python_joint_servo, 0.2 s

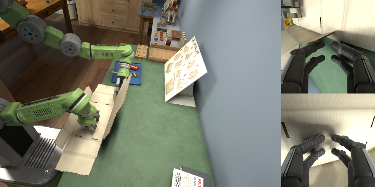R joints -12 1 37 72 67 -133 -23, 510 -33 841, 1 30 -95, 3 95 30, 13, tips 19 -14 146, 18 15 147, -18 15 147, -18 -15 146. L joints 18 34 16 38 92 -126 -61, 608 178 855, 2 -76 -65, 3 65 -76, 14, tips 19 15 147, 18 -15 147, -18 -15 146, -18 15 147. Torso joints 700. Base. Camera 716 -443 1495, 1 71 -70, 99 10 12
right.servo_j([-0.201, 0.022, 0.644, 1.257, 1.165, -2.318, -0.393])
right.gripper.move(0.013)
right.move_thumb(0.019, -0.014, 0.146)
right.move_index(0.018, 0.015, 0.147)
right.move_middle(-0.018, 0.015, 0.147)
right.move_ring(-0.018, -0.015, 0.146)
left.servo_j([0.313, 0.594, 0.283, 0.656, 1.607, -2.195, -1.067])
left.gripper.move(0.014)
left.move_thumb(0.019, 0.015, 0.147)
left.move_index(0.018, -0.015, 0.147)
left.move_middle(-0.018, -0.015, 0.146)
left.move_ring(-0.018, 0.015, 0.147)
torso.move(0.700)
base.move(0.000, 0.000, 0.000)

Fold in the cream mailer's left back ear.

right.servo_j([-0.200, 0.025, 0.620, 1.258, 1.144, -2.291, -0.418])
right.gripper.move(0.027)
right.move_thumb(0.018, -0.028, 0.150)
right.move_ring(-0.018, -0.024, 0.149)
left.servo_j([0.276, 0.425, 0.427, 0.763, 1.620, -2.297, -0.920])
left.move_thumb(0.019, 0.016, 0.147)
left.move_ring(-0.018, 0.016, 0.147)
torso.move(0.699)
base.move(0.000, 0.000, -0.001)
